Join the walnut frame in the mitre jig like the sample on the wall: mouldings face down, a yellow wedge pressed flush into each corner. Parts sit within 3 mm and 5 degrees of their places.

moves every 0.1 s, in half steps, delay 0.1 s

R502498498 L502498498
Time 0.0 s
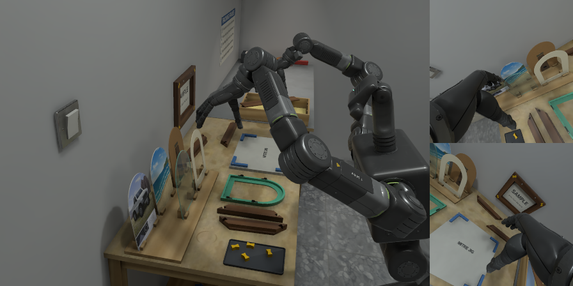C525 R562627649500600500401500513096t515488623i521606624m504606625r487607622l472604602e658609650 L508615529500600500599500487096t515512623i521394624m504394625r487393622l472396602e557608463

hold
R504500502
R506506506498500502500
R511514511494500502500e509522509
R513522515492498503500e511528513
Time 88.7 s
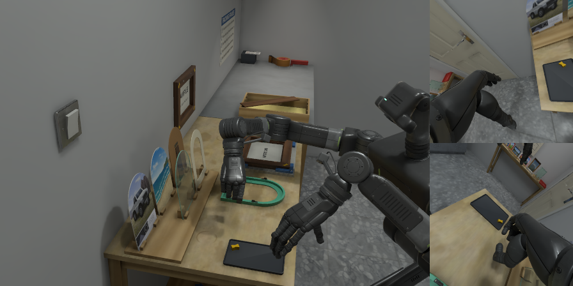C525 R524673513504600501502501400012t518528607i517566608m506543574r490540566l478539559e563646599 L553650438500600500596500527096t515512623i521394624m504394625r487393622l472396602e630634395

R489526374498466506500e479506361
R493552396498472504500e490520382
R495582430498480504500e497540422
R498594464498490502500e501548462
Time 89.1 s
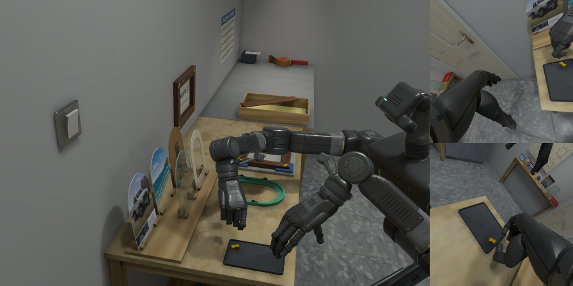C525 R522680489501600501524501403012t518528607i517566608m506543574r490540566l478539559e558647573 L553650437500600500596500527096t515512623i521394624m504394625r487393622l472396602e630634395

R499580490498496502500
R502548500
R502522504
hold
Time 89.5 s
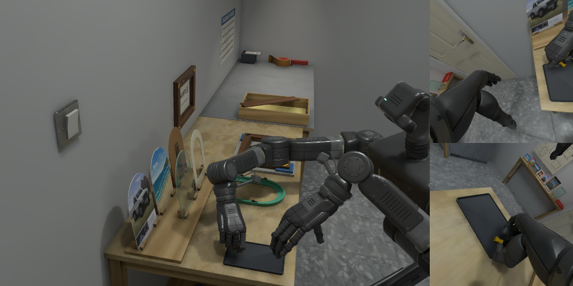C525 R521695486500600500528500404012t518528607i517566608m506543574r490540566l478539559e559655568 L553650438500600500596500527096t515512623i521394624m504394625r487393622l472396602e630633395

hold
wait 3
R502498504
R502498506
hold
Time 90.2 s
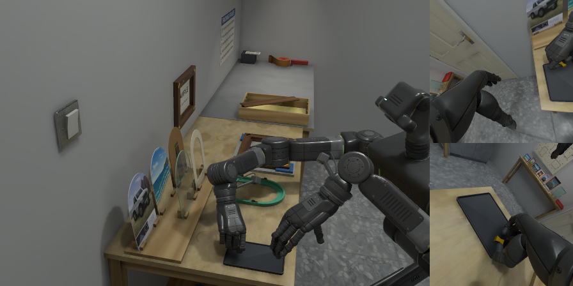C525 R521695486500600500527500404012t518528607i517566608m506543574r490540566l478539559e559656569 L553650437500600500596500527096t515512623i521394624m504394625r487393622l472396602e630633395

hold
hold
R502504502t500505500i501495500
R502508502500502500500
R502506502i501495500
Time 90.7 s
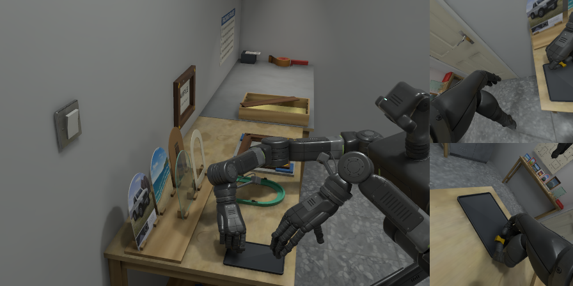C525 R521696486500600500527500404009t518530607i518564608m506543574r490540566l478539559e559656569 L553650437500600500596500527096t515512623i521394624m504394625r487393622l472396602e630633395

Ri501495500
Rt500501499i500495500
Rt500502499i500495500
Rt500503500i500495500
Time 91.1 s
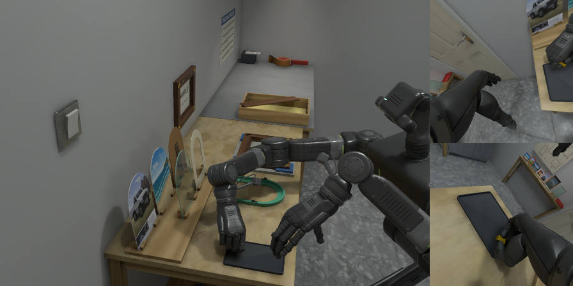C525 R521696486500600500527500404003t518533606i519558608m506543574r490540566l478539559e559657569 L553650437500600500596500527096t515512623i521394624m504394625r487393622l472396602e630633395

Rt500503500i501495500
Rt500501500i501497500
R502494502t500501498i500498498
R502476502t500504497i500496497m500500497r500500497l501500498
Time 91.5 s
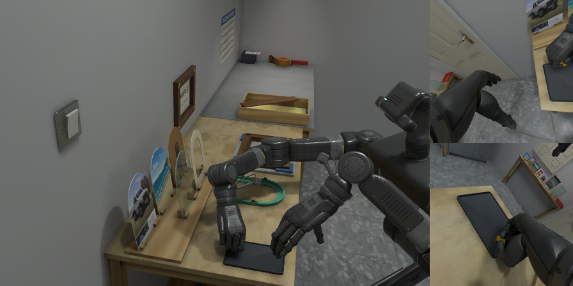C525 R521696486500600500527500404000t518534607i519555609m506543574r490540566l478539559e559656569 L553650437500600500596500527096t515512623i521394624m504394625r487393622l472396602e630633395

R502448504t501505497i501495497
R503414514500504500500m500500497r500500497l501500497
R506396532498512500500t500503499i500497499m500500497r500500497e498448532
R511406569498530500500m500500497r500500497l500500498
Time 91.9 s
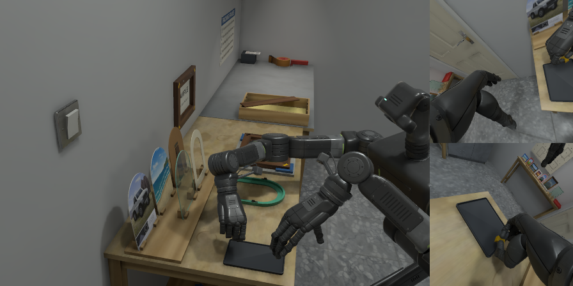C525 R521684488500600500525500403000t518534606i519555608m506543571r490540563l479539557e558652570 L553650437500600500596500527096t515512623i521394624m504394625r487393622l472396602e630633395

R513432605500544500500i500497498m500500497l500500498
R517460629500554500500r500501498
R519482637498556500500t501504498i501496498m500501498l500501498e542494649
R519496637498558500500t501505497i501495497m500501498r499501498e556498643
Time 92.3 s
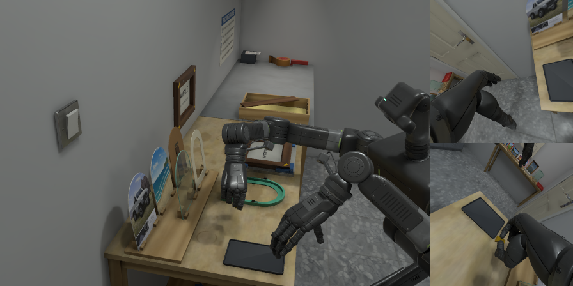C525 R524672509499600500493500400000t518534607i519554608m507543567r491540560l479540555e561646592 L553650438500600500596500527096t515512623i521394624m504394625r487393622l472396602e630634395

R519498635500558500500t501506497m500501497r499501498l500501498e565498628
R519498637500558500500i501494497l500501498e574498617
R519498637498558498500t501507496m500501498r500501498
R519498637498558500500i501494496l500501498
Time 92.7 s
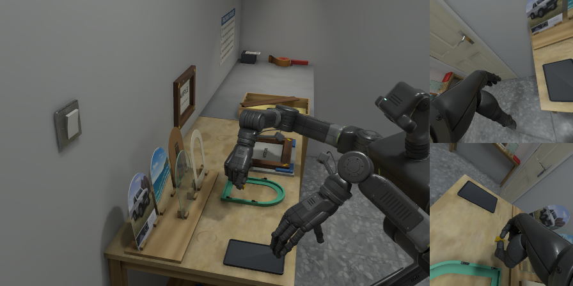C525 R527672537498600499455499411000t518534607i519554608m507545564r490541558l478541552e574645620 L553650438500600500596500527096t515512623i521394624m504394625r487393622l472396602e630634395

R519498637500558500500m500500499r500501498
R519498637500558500500t501507497r500501499
R519498633500558498500
R519498635500558498500
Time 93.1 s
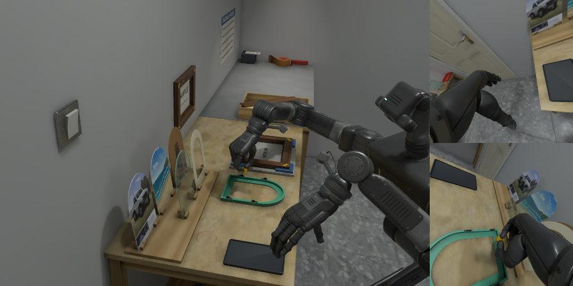C525 R531672565498600498423497437000t518534606i519555608m507545563r490542556l478542551e593647639 L553650438500600500596500527096t515512623i521394624m504394625r487393622l472396602e630634395

R519498635498558500500i501494497r500501500
R519498635498558500500t501506497i501495497
R519498633500558500500t501505498
R517496635500558498500i501496498
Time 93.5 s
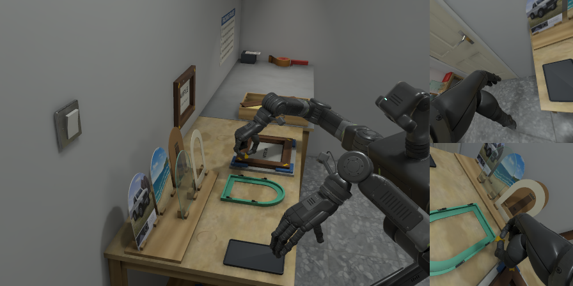C525 R534673592497600498404497473000t518534607i519555608m507545563r490543556l478542551e613649649 L553650438500600500596500527096t515512623i521394624m504394625r487393622l472396602e630634395

R517498635500558498500l500500501e565512518
R519496633498558500500t501506497i501495497
R519498635498558500500i501494497
R519496635500558500500i501495497l501500500
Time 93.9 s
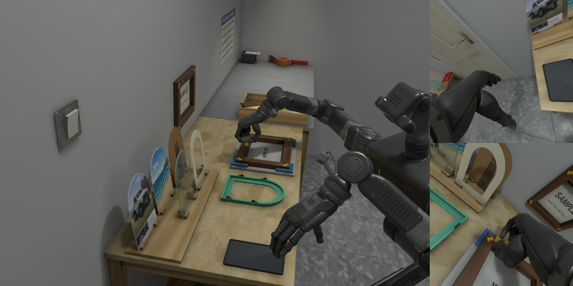C525 R537673620497600497401497514000t518535607i519555608m507545563r490543556l478542551e628651653 L553650438500600500596500527096t515512623i521394624m504394625r487393622l472396602e630634395

R519498635500558498500i501494497
R519496633498558500500i501495497e526506502
R519498633498558500500i501494497e516506501
R519500633498558500500t500507496i501494496e510502501
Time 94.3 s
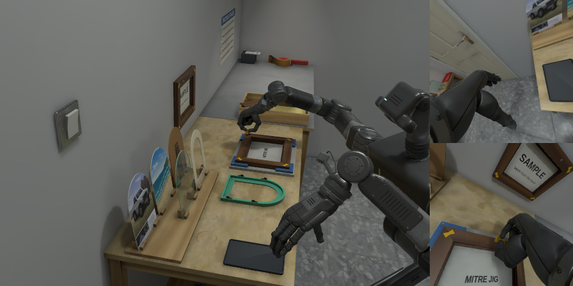C525 R541672648496600497415498553000t518535607i519555609m507545563r490543556l478542551e636651654 L553650438500600500596500527096t515512623i521394624m504394625r487393622l472396602e630634395

R517510629500556498500t501507496e500498500
R516530615500550500500
R512558591500540498500
R508564554500524500500
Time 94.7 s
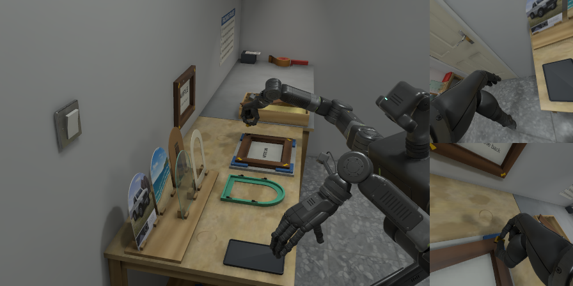C525 R544677673496600496440500580000t518535607i519555608m507545563r490543556l478542551e637651654 L553650438500600500596500527096t515512623i521394624m504394625r487393622l472396602e630634395

R503558520
R504534502
R502510496t501505497i501495497
Rt500503498i500497498m500500501
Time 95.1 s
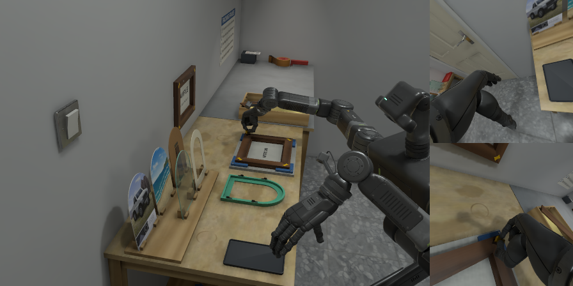C525 R545688678495600497446500584000t518535607i519555608m507545563r490543556l478542551e639651654 L553650438500600500596500527096t515512623i521394624m504394625r487393622l472396602e630634395

Rm500500502r500499502l500499501
Rm500499503l500499502
Ri501497498r500499502
hold
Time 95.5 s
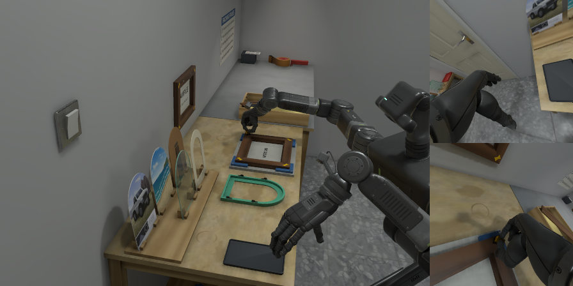C525 R544687678495600497446500584000t518534606i519555608m507544565r490542558l478541553e639651654 L553650438500600500596500527096t515512623i521394624m504394625r487393622l472396602e630634395

R502496496
hold
hold
hold
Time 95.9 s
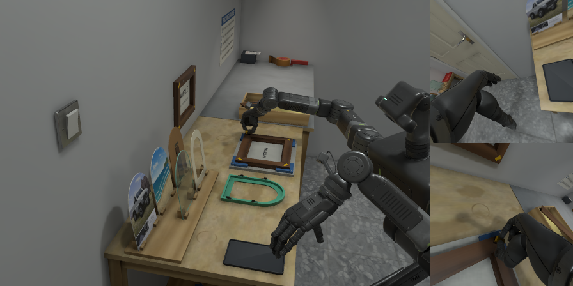C525 R544687677495600497446500584000t518534606i519555608m507544566r490542559l478541553e639651654 L553650438500600500596500527096t515512623i521394624m504394625r487393622l472396602e630634395

R502498496504502494500
R503498492507506489500
R501500492
R502500498
